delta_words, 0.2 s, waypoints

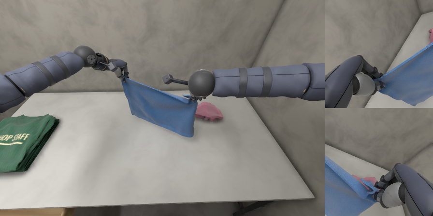R 134 388 452, 6 98 20, 30 -21 93, 0, tips 15 36 125, 22 51 126, 2 48 126, -13 47 122, -27 49 110. L -184 389 588, 10 98 18, -51 20 -84, 0, tips 16 -41 125, 23 -53 127, 4 -54 126, -13 -47 122, -28 -49 109. Base. Head 0 45. Camera 1495, 0 71 71, 100 0 0

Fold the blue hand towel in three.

R down 22 cw 3 tipright 1t505534484i497481491m503490495r500499500l499501500 L left 1 down 22 tipright 1 open 1t503466483i496521491m501511494r500500500l500500500 B500500500 E499501
